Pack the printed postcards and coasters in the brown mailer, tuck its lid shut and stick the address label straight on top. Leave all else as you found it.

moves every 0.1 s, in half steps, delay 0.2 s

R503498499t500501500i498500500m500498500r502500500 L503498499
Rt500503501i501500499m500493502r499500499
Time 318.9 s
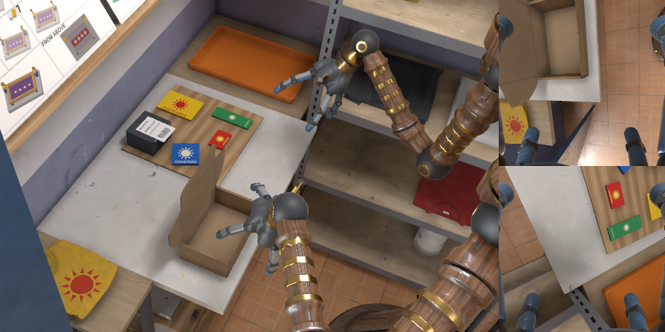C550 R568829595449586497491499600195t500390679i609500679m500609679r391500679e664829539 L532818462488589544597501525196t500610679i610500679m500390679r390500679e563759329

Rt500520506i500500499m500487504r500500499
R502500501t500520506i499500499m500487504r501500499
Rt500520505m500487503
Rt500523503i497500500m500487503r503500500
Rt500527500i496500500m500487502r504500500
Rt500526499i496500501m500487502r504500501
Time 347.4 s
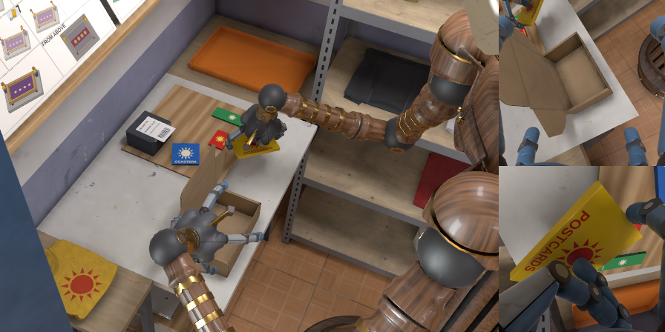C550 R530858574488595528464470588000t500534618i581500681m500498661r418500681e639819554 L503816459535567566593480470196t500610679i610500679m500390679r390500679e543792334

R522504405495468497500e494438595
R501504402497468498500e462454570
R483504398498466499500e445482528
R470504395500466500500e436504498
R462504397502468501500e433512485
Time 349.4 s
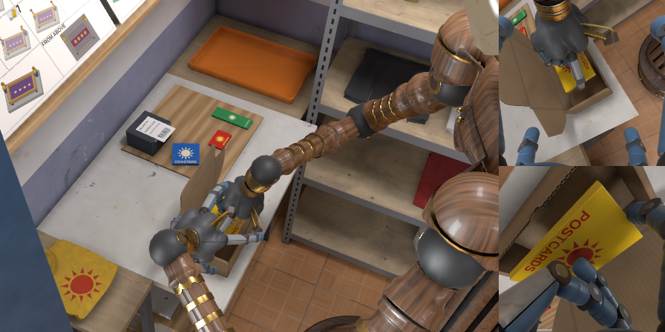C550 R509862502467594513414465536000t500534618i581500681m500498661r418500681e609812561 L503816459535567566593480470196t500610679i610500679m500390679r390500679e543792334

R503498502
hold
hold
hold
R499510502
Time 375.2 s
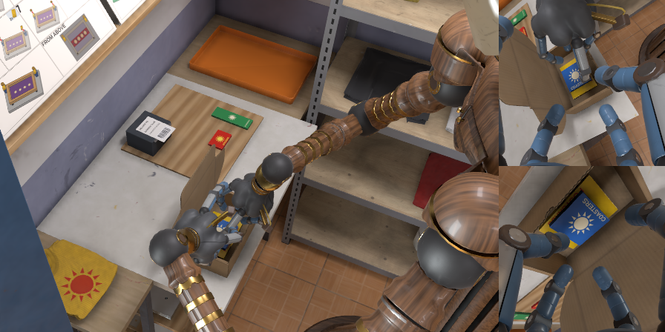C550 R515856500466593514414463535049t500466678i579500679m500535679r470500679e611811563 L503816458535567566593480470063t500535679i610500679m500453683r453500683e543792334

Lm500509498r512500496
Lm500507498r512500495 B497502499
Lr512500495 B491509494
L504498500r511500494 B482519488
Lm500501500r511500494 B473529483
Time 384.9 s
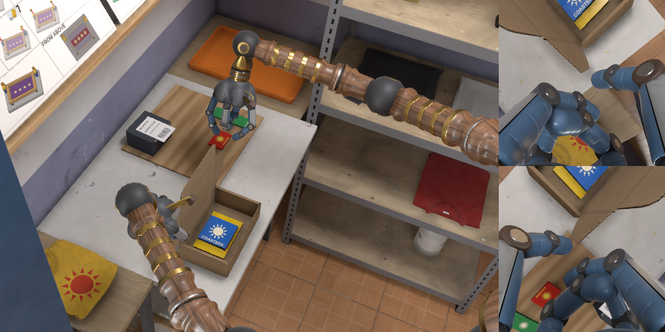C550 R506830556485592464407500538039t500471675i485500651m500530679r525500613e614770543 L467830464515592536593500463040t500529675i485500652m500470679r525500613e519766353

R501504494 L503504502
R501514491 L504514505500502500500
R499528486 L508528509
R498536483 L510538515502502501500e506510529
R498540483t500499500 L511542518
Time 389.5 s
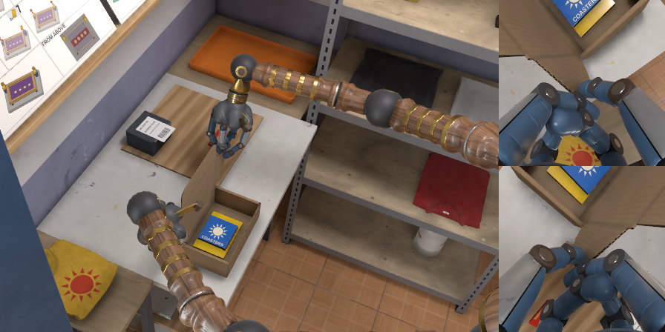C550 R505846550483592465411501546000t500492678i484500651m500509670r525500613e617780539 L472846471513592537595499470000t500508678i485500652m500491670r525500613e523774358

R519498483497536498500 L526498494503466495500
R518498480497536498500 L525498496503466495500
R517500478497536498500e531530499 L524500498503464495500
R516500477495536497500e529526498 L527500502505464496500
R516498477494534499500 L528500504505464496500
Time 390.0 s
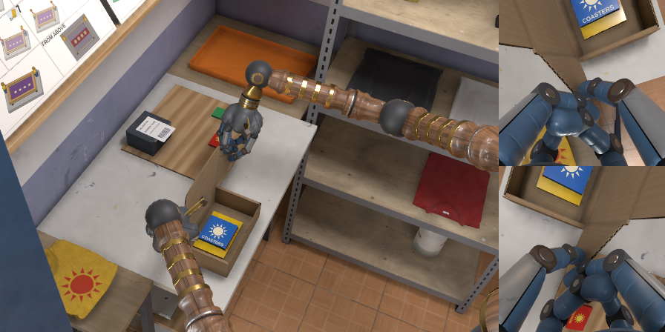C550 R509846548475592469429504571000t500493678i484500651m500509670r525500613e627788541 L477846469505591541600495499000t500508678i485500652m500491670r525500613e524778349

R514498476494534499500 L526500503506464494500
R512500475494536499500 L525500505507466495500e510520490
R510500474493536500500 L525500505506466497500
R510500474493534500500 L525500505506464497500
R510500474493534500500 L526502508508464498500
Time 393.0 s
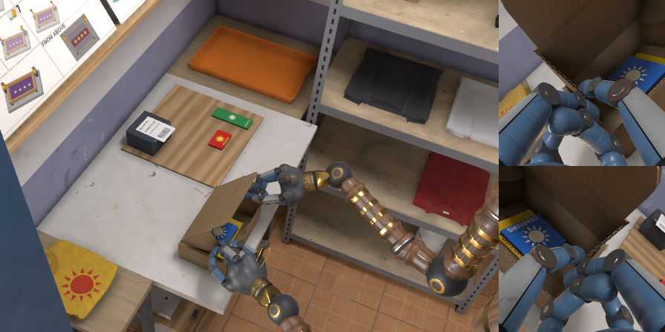C550 R525863524407535498508527596000t500492678i484500651m500509670r525500613e660843447 L505863475438516577574479564000t500509679i485500652m500492669r525500613e604842333

Lt500500499
Lt500500499
Lt500496497
Rt500492501m500505500 Lt500493496
Rt500490502 Lt500490494
hold
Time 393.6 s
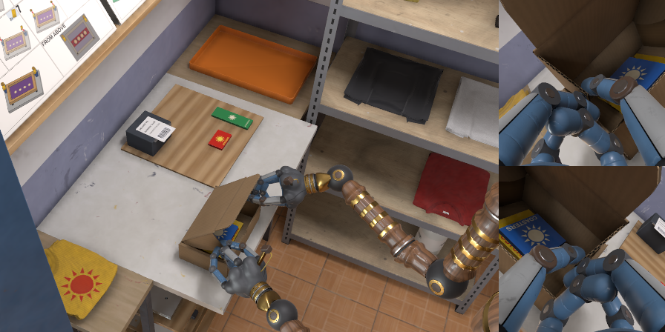C550 R526863524406534498507527596000t500492678i484500651m501509670r525500613e660843446 L505864474439514578575480563000t500512679i485500652m500495668r525500613e605842333

Rt500490502m499505500
Rt500490502i497500498m499505500 Lt500490494
Rt500490501i495500496m500505500 Lt500488493
Rt500490501i494500495m500505500 Lt500485491
Rt500490501i494500494m500506500 Lt500483490
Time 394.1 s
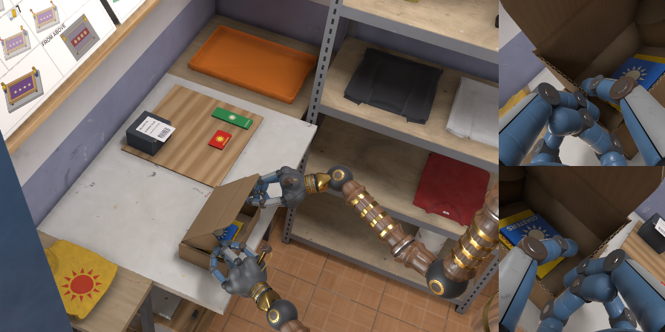C550 R526864524406534497507527596020t500476681i484500651m500516669r525500613e660843447 L505864474439514578575480563000t500511679i485500652m500495668r525500613e605842333

Rt500490501i493500494m500507501 Lt500482490
Rt500492500i493500493m500507502
Rt500496499m500508502
Rt500500498i494499493m500508502
Rt500501499
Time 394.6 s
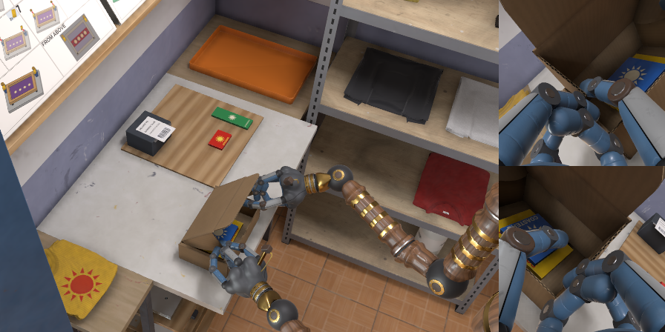C550 R526864524406534497507527596042t500462682i483500650m500524670r524500613e660843447 L505864474439514578575480563000t500509679i485500652m500493669r525500613e605842333

hold
Rt500503498i498500498m500499502
R502498501t500505497i499500499m500495501
hold
Rt500504497i498501498m500496501
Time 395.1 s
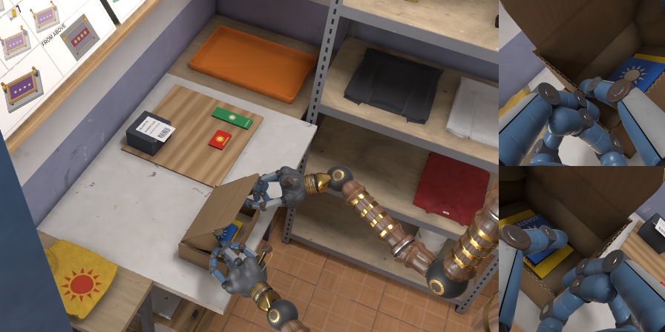C550 R526864524406534497507527596046t500465679i484500650m500530673r525500613e660843447 L505864474439514578575480563000t500509679i485500652m500493669r525500613e605842333

Ri497501497m500499502
Ri496501496m500501502
Ri495501495m500502503
R510496499i494501494m500503503
R519492499i493501494
R531484495499502497500t500501500i497500497
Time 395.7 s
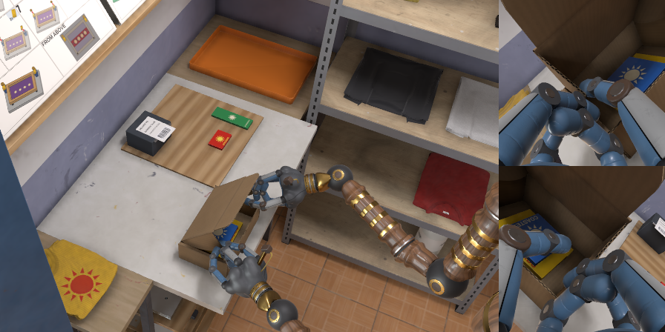C550 R526864524406534497507527596039t500469676i484500650m500528676r525500613e660843447 L505864474439514578575480563000t500509679i485500652m500493669r525500613e605842333

R543476490500504493500i498500499m500500501
R543468481499502486500i499500499
R537462473498502476500
R530458469497502468500t500501499
R525456464498502464500e503504515
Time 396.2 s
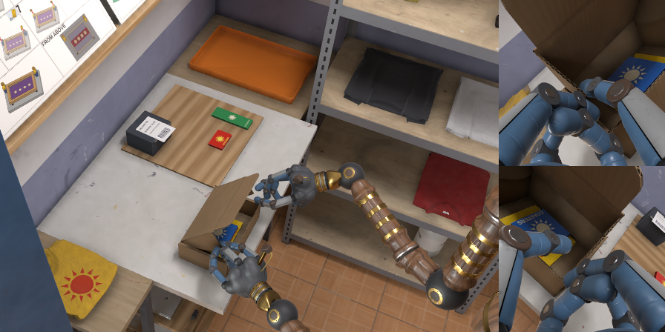C550 R536858521409541499511527596041t500470676i484500651m500530679r525500613e657842435 L505864474439514578575480563000t500509679i485500652m500493669r525500613e605842333

R525454464499502462500e506508538
R524454466498502464500
R521460468497502468500
R518468473497502473500
R518472476498500476500
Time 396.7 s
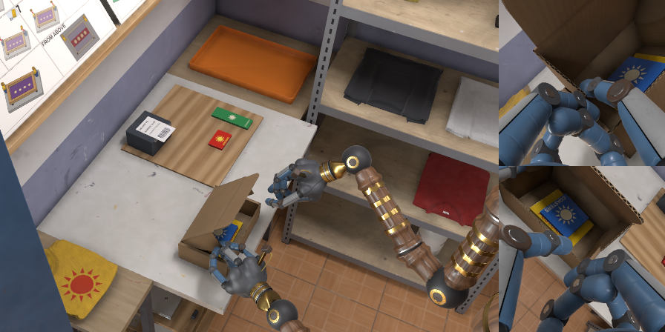C550 R542848513425566500521524595040t500471675i485500651m500530679r525500613e659843441 L505864474439514578575480563000t500509679i485500652m500493669r525500613e605842333

R516476477500500477500
R510476478499500478500e521488641
R507476479496500479500e505478639
R500474479496500479500e486470633
R486474480499500478500e466460632
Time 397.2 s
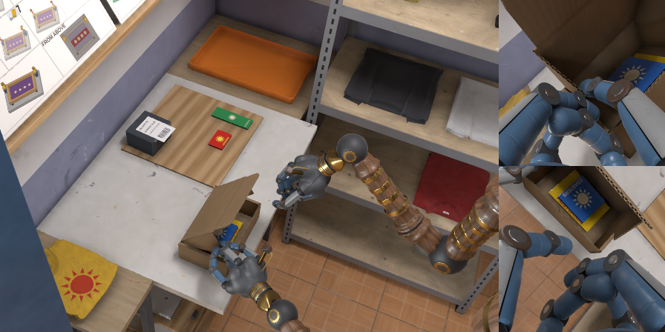C550 R547841507442582501529519594040t500471675i485500651m500530679r525500613e665843469 L505864474439514578575480563000t500509679i485500652m500493669r525500613e605842333

R472476480499500478500e445452623
R467474481499500478500e431448604
R461474480497500477500e415442587
R452472479497500477500e403436573
R446472481498502476500e398432557
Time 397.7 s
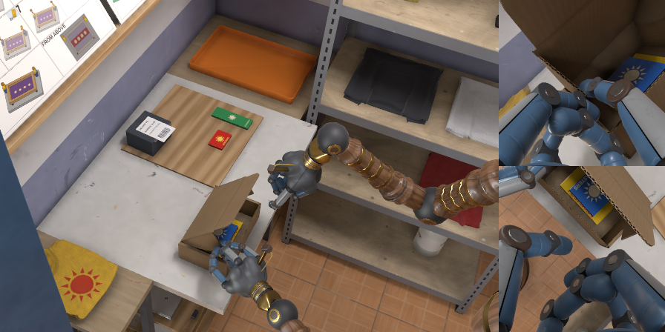C550 R541835501462593500534513593040t500471675i485500651m500530679r525500613e649829507 L505864475438514578575480563000t500509679i485500652m500493669r525500613e605842333

R446472481500502477500e400428549
R447472479499500478500e408418551
R449474480499500478500e413408551
R446472481498502476500e407398541
R441470478497502473500e400392526
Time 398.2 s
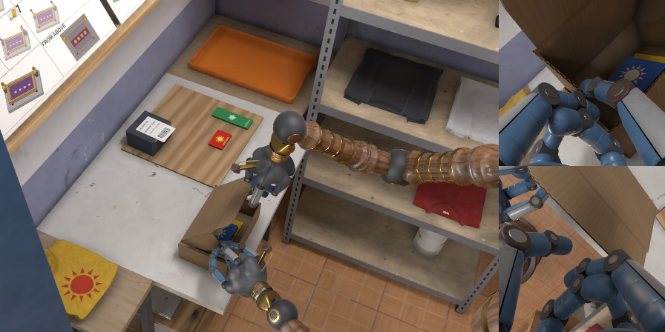C550 R529829497483599499537507593040t500471675i485500651m500530679r525500613e628812519 L505864474439514578575480563000t500509679i485500652m500493669r525500613e605842333

R445472480497502477500e412402512
R461480484497502485500e439422506
R482488492498502492500e467452504
R497494498
hold
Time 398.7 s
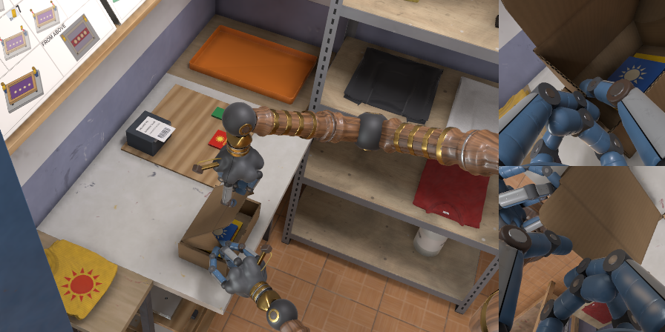C550 R514822492507600498540500592040t500471675i485500651m500530679r525500613e603784526 L504864474439514578575480563000t500509679i485500652m500492669r525500613e606842333

hold
hold
Rt500502500i501500503m500497500r501500504
Rt500508501i509500509m500495500r497500510
Ri509500509m500495500
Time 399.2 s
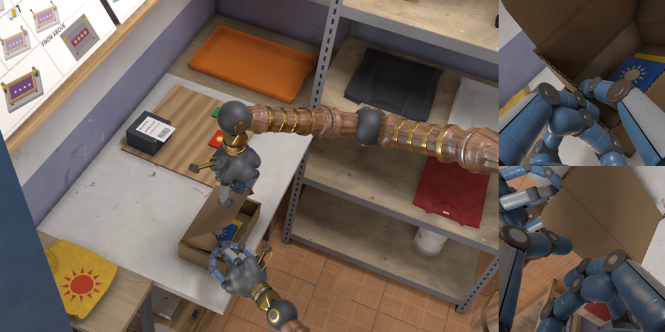C550 R514822492507600497540500592040t500471675i485500651m500530679r525500613e603784526 L505864475438514578575480563000t500509679i485500652m500492669r525500613e606842333

Rt500509500i508500506m500495500r496500510
Ri508500505m500496500r496500510
Ri508500505r495500510
Ri508500505r495500510
Ri508500505r495500510
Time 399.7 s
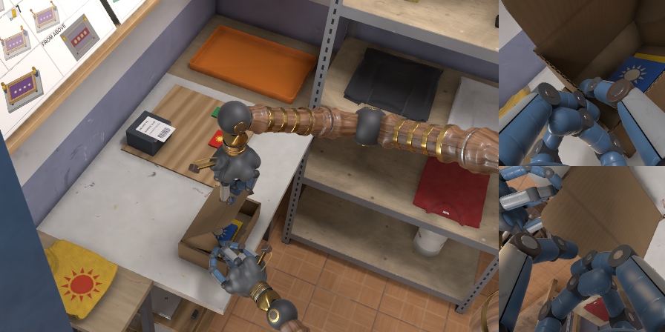C550 R514822492506600497540500592022t500482675i497500663m500523679r521500626e603784526 L505864474438514578575480563000t500509679i485500652m500492669r525500613e606842333

Ri508499504r494500509
Ri508499504r494500509
Ri508500503r493500509
Rt500499501i508500503r493500509
Rt500498502i508500503r493500509
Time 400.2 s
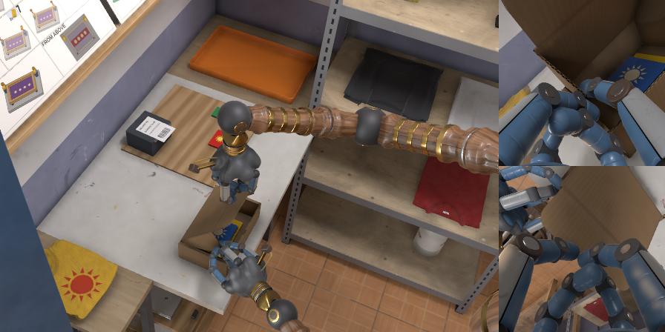C550 R514822492506600497540500592020t500482675i509500669m500523679r512500640e603784526 L505864474438514578575480563000t500509679i485500652m500492669r525500613e606842333

Rt500497502i509500503r492500508
Rt500496502i509500503r492500508e496492502
R503500499t500497502i509500503r492500508e498486508
R503502499i509500503r491500508e498484511
R503504499i509500503r491500508e499486509
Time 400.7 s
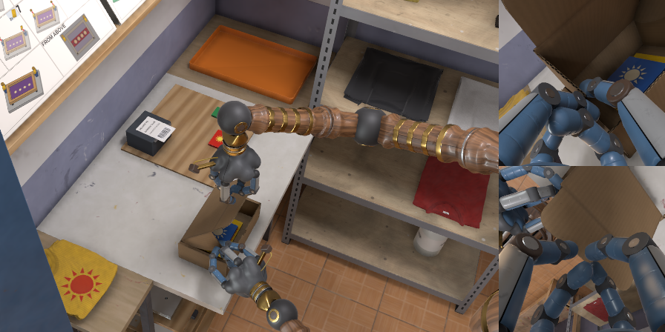C550 R514822492506600497540500592023t500479677i520500673m500522679r502500652e603783527 L505864475439514578575480563000t500509679i485500652m500492669r525500613e606842333

R503506499i509500502r491500507e499484509
R501506498i509500502r493500506e498484508
R503504499i509500502r495500505e498486508
R504504498i509500502r497500504e498486508
R504504498i509500501r497500503e498484508
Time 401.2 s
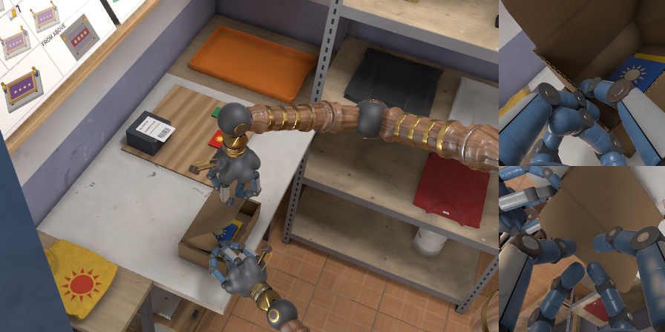C550 R514823492507600497540500592025t500477679i533500677m500522679r490500663e604779530 L505864475438514578575480563000t500509679i485500652m500492669r525500613e606842333

R503506499i509500501r497500503e499486506
R503506499i509500501r497500503e497486505
R503506499i509500501r498500503e496484507
R503504499i509500501r498500503e496482507
R503504499i509500500r498500503e497484505
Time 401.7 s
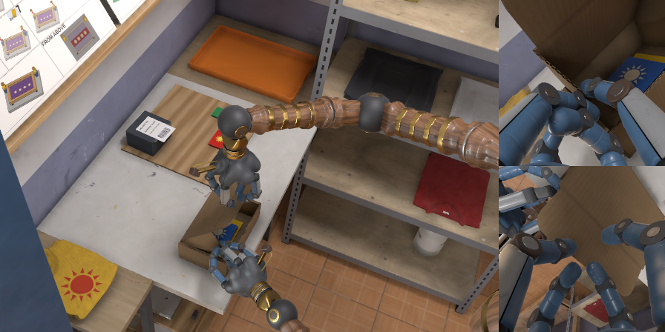C550 R514825492507600497540500592025t500477679i546500679m500522679r485500669e604776532 L505864475439514578575480563000t500509679i485500652m500492669r525500613e606842333

R503504499i509500500r497500503e495484504
R502506497i508500500r497500503e495486504
Ri509500500r497500503
R503500499i509500499r497500503
Ri509500499r497500503
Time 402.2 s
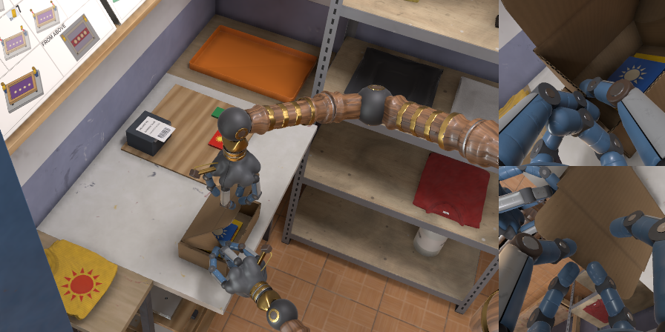C550 R514827492507600497540500592025t500477679i561500680m500522679r481500674e605771535 L505864475438514578575480563000t500509679i485500652m500492669r525500613e605842333

Ri508500499r497500503
Rr497500502
hold
R501500498i501500500
R502504497
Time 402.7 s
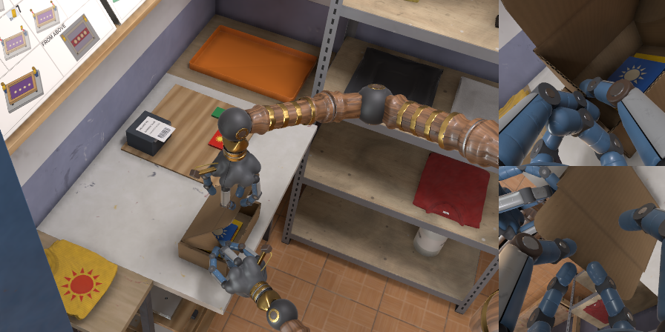C550 R514827492506600497540500592025t500477679i572500679m500522679r476500678e605771535 L505864475439514578575480563000t500509679i485500652m500492669r525500613e605842333

R505510496
R509516496503500506500
R515522495507500516500
R522524490511500525500
R525526489513500530500e553532521
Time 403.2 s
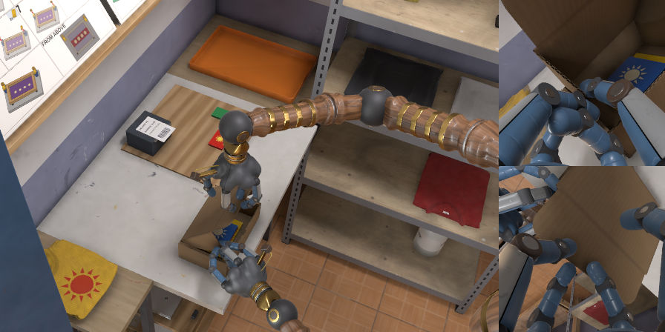C550 R515830492505600498540500592025t500477679i572500679m500522679r475500679e606773535 L505864475439514578575480563000t500509679i485500652m500492669r525500613e605842333

R524526491513500533500r503500500e557532521
R521528491515500534500r505500500e557536517
R517530491515498534500e556540511
R514530492515498534500m499500501r507499499
R513532494516500537500t500499501m498500501r509499497e563570487
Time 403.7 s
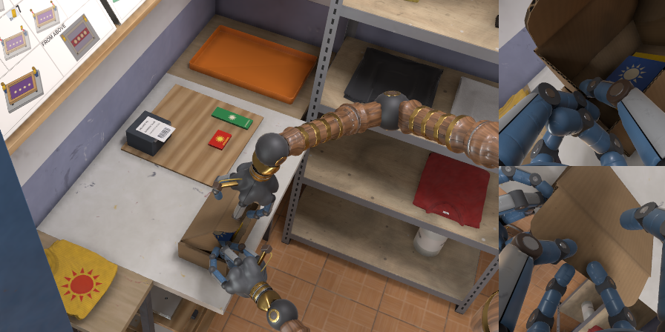C550 R520836490477597510540500591024t500478679i572500679m501522679r473500680e621782541 L505864475438514578575480563000t500509679i485500652m500492670r525500613e606842333

R510532494516500537500m497500501r510498496e574596467
R506534494515500534500e576598456
R500536496514500531500e569584456
R498528496510500522500t500499500m499501499r502499498e549560463
Rt500498500m498501499r501499498e522534473
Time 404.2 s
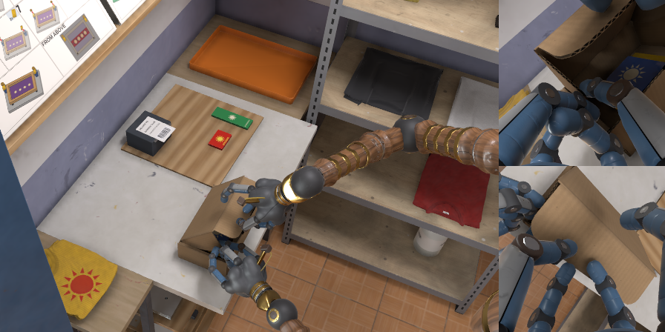C550 R522843489448582523540500592023t500479679i572500679m501522679r474500681e640802536 L504864475438514578575480563000t500509679i485500652m500492670r525500613e605842333

R499492497497500494500t500497501m497501499r500499498
R502476497492500482500t500495502r502498498
R502472497493500480500t500494503m497501500r505498497
R502478497495500485500m499501501r507498497
L504498498
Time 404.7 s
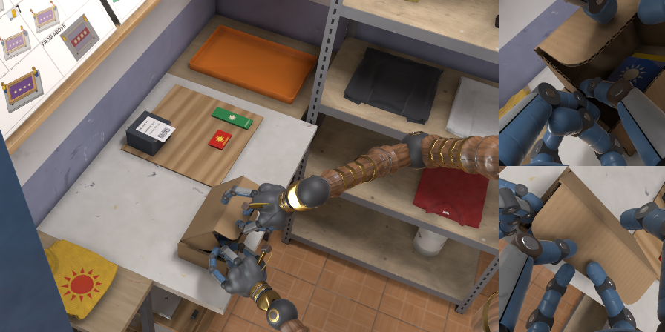C550 R522843489447581523540500592025t500477679i572500679m499522678r473500679e641808531 L504864475438514578575480563000t500509679i485500652m500492670r525500613e605842333

R501496498499500497500
hold
R501500498
Lt500510503m500494501
Lt500509501m500495500
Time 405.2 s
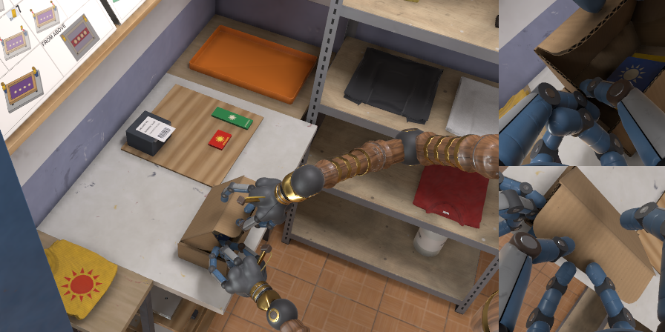C550 R522841489451584521540500592029t500474680i572500679m498523679r477498677e640807531 L505864475438514578575480563000t500509679i485500652m500492669r525500613e605842334

Lm500495500
Lt500508501m500495500
Lt500509501m500495500
Lt500509501m500495500
Lt500509501m500494501
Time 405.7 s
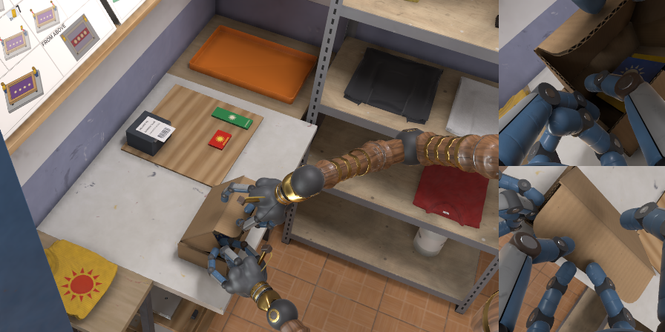C550 R522841489451584521540500592029t500474680i572500679m498523679r478498677e640807531 L505864475439514578575480563018t500522681i485500652m500485669r525500613e605842333

Lt500510501m500492505
Lt500510501m500500502
Lt500510500m500504500
Lt500510500m500505500
Lt500510500m500504501
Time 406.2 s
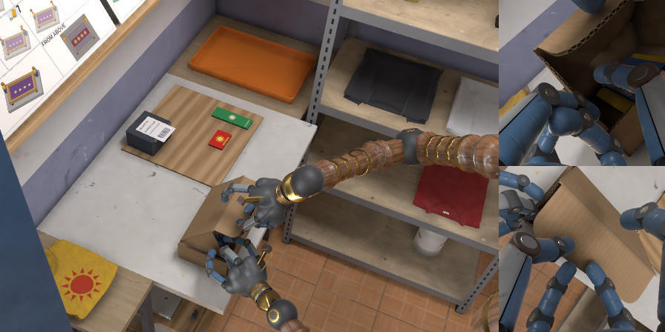C550 R522841489451584521540500592029t500474680i572500679m498523679r478498677e640807531 L505864475439514578575480563037t500537682i485500652m500480672r525500613e605842333

Lt500509499
L503498495t500509499m500500502
L509496489t500509499m500499502
L515496481t500510499m500498503
L522494469t500511499m500498503
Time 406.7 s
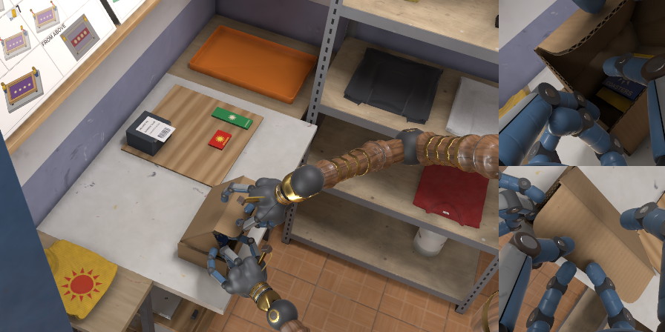C550 R522841489451584521540500592029t500474680i572500679m498523679r478498677e640807531 L505864474439514578575480563050t500552681i485500652m500483674r525500613e606842332

L530490460t500512499m500497503e505496452
L525488452497500494500t500513499m500497503e479486432
L516488447491500488500t500513499e452474422
L500486447488500481500t500514498e423462421
L486486448484500475500e406454430
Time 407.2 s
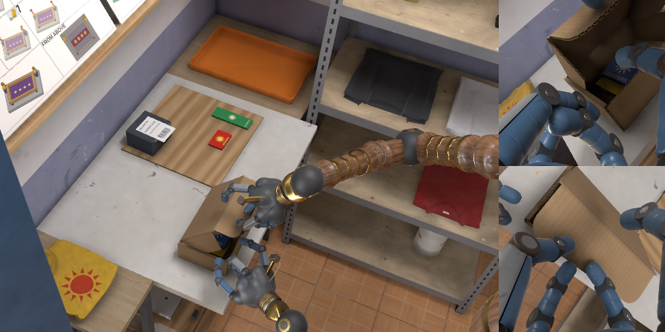C550 R522841489451584521540500592029t500474680i572500679m498523679r478498677e640807531 L511862463439519577574478564073t500571679i485500652m500478679r525500613e603839317

L479484449480502470500e393444437
L476482449478502469500t500503500e382430441
L475482451478502469500t500503501
L475484451479502467500t500504501
L473488463479498467500
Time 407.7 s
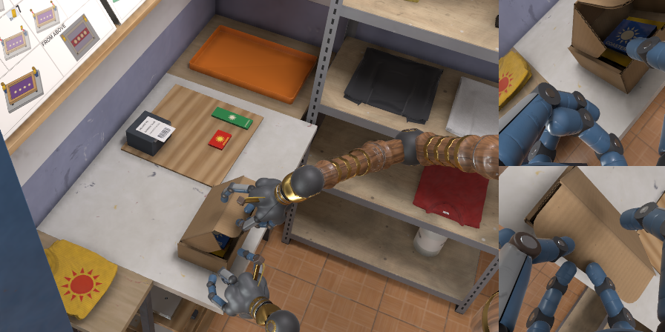C550 R522841489451584521540500592029t500474680i572500679m498523679r478498677e639807531 L505859448448548571567471568085t500582678i485500652m500478679r525500613e575823300

L468492479481494468500e405434508
L463500497484490468500e416446530
L457504510487486467500e425460549
L458506517486484469500e433466561
L458508517487484470500e438466564
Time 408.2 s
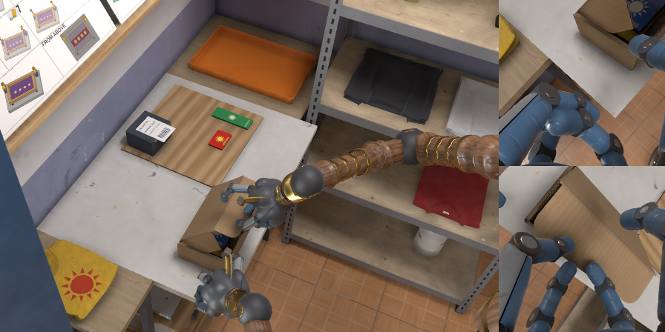C550 R522841489451584521540500592029t500474680i572500679m498523679r478499677e640807531 L497859444462570560554465576087t500585679i485500652m500478679r525500613e556809300

L457508515487484470500e443464564
L457508515487484470500e445464568
L458508517487484470500e449464572
L458508517487484470500e453462577
L456508516487484470500e458462582
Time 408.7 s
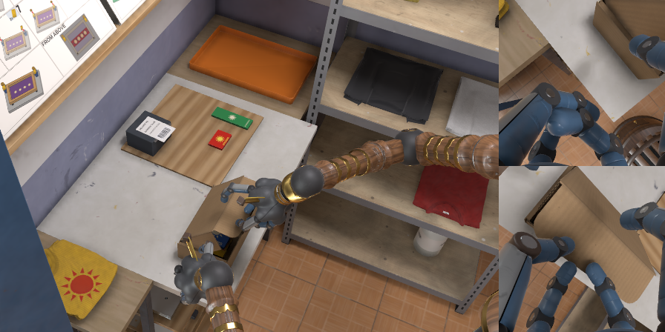C550 R522841489451584521540500592029t500474680i572500679m498523679r478499677e640807531 L484863449479588544528463588087t500585679i485500652m500478679r525500613e537797321

L456508516487484470500e462462587
L460510518487484470500e468464592
L460510521488484472500e475464601
L469518533491488479500e484470604
L482526547495492488500
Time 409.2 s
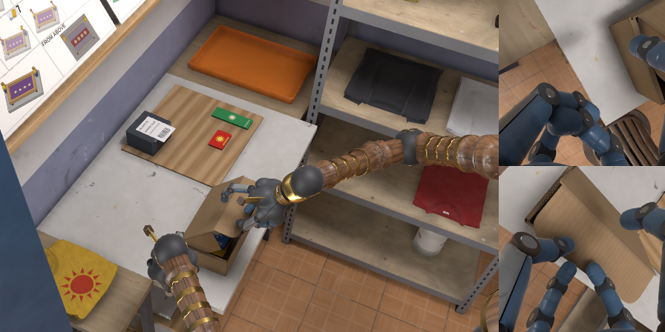C550 R522841489451584521540500592029t500474680i572500679m498523679r478498677e640807531 L473866454501595531503469595087t500585679i485500652m500478679r525500613e528787344

L493534561498496496500
L498540568
L506542566499500502500
L512540555
L517534542
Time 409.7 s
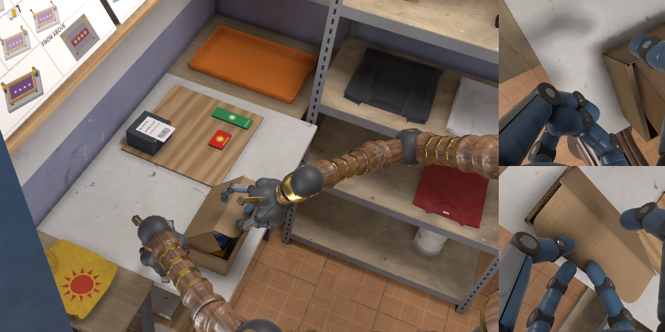C550 R522841489451584521540500592030t500474680i572500679m498523679r478498677e640807531 L470875469508596528498472596087t500585679i485500652m500478679r525500613e529784367

L523530529
L525520517
L525512505
L519504495
L515500495e500498493
